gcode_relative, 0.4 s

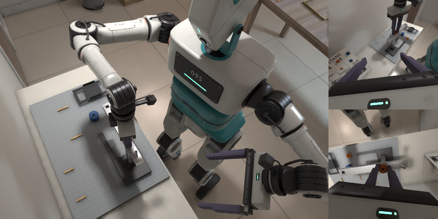R 413 -48 266, 0 0 -100, 52 86 0, 32. L 362 247 379, 37 -64 -67, -84 -54 5, 128. Base. Camera 642 301 1095, -41 -35 -84, -72 70 6

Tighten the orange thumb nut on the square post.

T1 G91 G1 X0.3 Y-0.1 Z-0.3 A0.1 B0.2 C-46.0 S20.2
